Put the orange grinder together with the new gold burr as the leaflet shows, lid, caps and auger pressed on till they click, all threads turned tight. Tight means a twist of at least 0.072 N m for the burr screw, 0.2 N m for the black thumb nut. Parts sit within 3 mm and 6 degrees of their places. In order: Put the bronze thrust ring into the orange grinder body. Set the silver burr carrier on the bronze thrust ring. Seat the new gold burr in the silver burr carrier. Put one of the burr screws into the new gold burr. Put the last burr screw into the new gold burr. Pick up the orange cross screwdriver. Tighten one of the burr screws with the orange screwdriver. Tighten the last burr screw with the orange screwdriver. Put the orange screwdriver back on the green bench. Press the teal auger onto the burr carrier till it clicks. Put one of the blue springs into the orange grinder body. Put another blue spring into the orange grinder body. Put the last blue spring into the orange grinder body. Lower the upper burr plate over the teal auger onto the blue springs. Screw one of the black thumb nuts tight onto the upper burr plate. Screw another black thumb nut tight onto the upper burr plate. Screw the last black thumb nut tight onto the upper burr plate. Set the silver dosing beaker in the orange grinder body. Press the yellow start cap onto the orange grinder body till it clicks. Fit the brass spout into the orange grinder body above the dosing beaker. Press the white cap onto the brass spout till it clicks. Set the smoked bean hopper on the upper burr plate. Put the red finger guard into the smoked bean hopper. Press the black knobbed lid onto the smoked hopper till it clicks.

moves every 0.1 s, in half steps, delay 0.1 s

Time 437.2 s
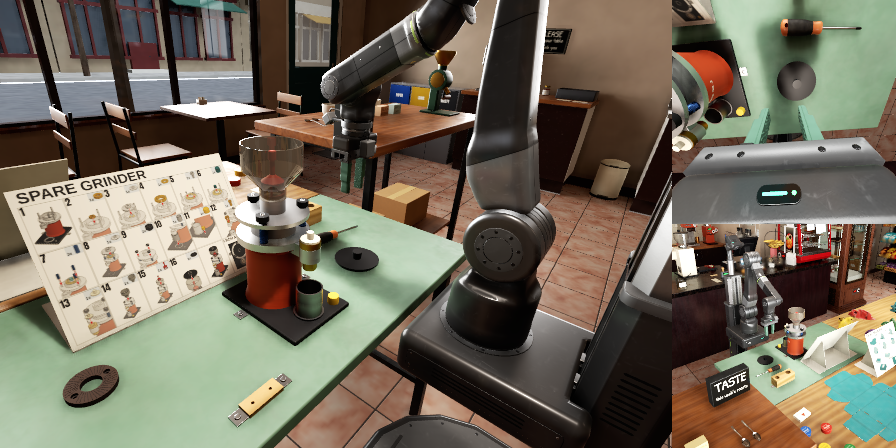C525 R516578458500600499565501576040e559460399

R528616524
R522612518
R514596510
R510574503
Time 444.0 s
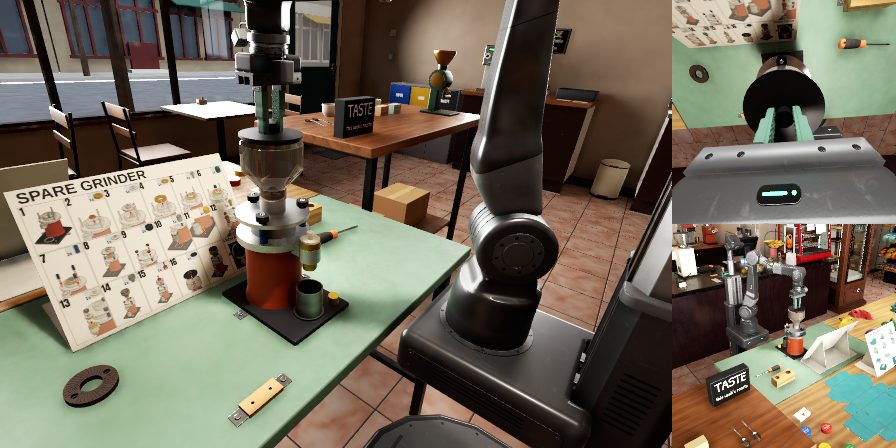C525 R473535422500600500564500577024e557459388

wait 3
R504504499
R504508499499502498500
R502510499
R500512500
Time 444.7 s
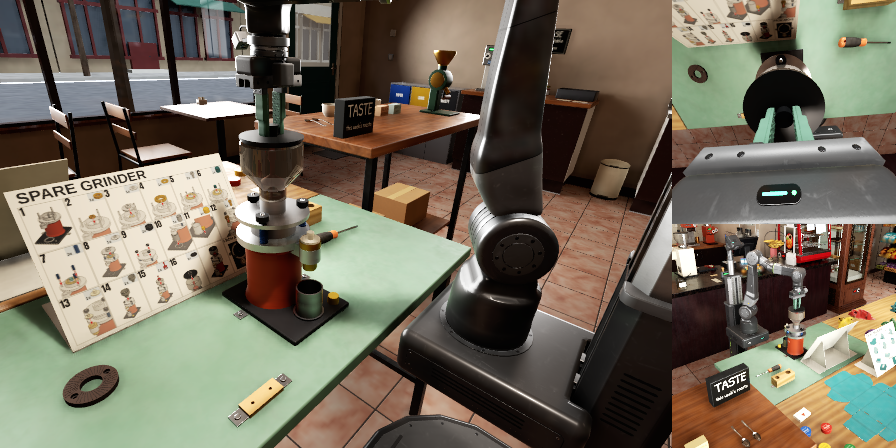C525 R473537422501600500564499576024e557459388

R502510499
R502508499
R503508501
R503514501
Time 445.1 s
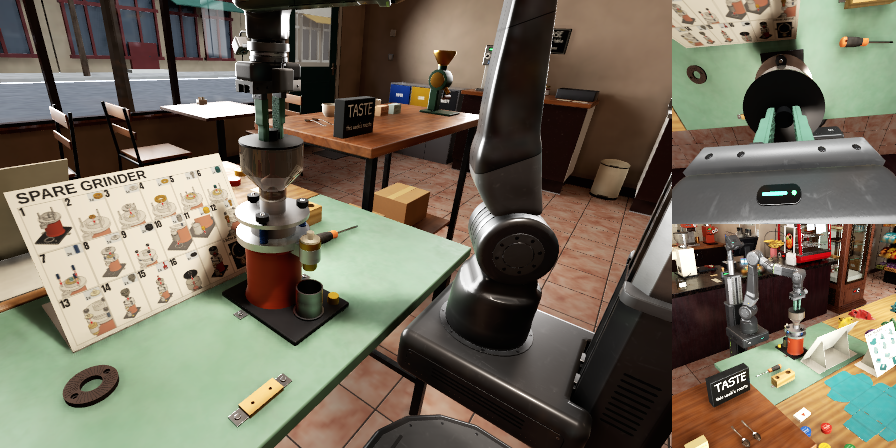C525 R473538422500600500565500576024e556459388

R502520499500500500500
R502522499
R502522499
R502520499
R502512499
R502506499
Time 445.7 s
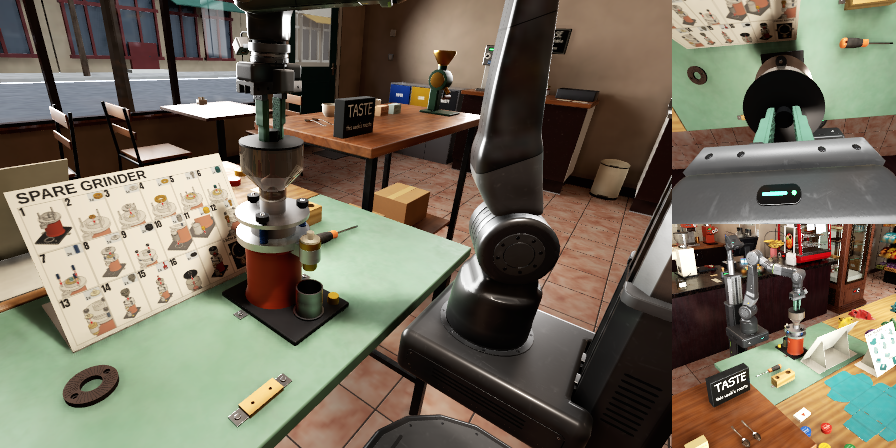C525 R473539422499600501565500576024e557459388

R502504499
hold
hold
R502504499499500498516
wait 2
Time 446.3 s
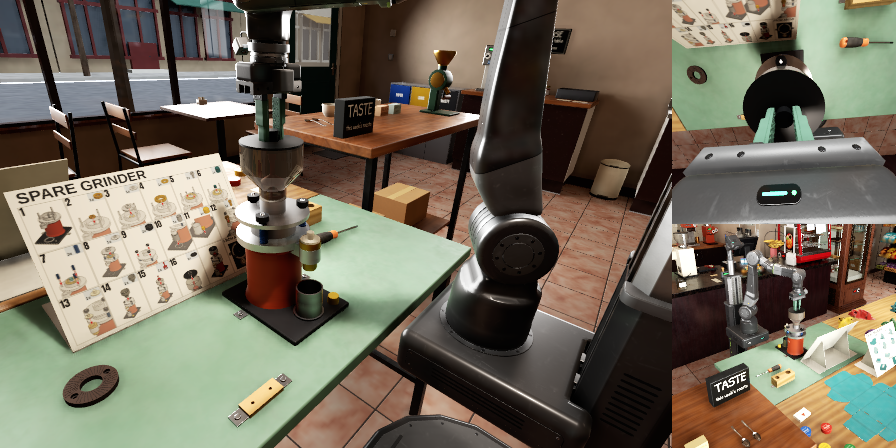C525 R473539422500600500565500576024e557460388

hold
hold
hold
R502492499
R502476499
